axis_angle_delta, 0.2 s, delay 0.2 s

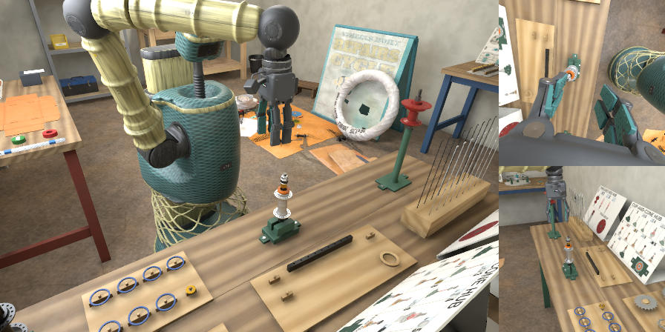R 615 -167 300, 1 0 -100, -94 33 -1, 60. Base. Camera 1081 -671 622, -63 57 -52, 67 74 0

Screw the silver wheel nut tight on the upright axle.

done
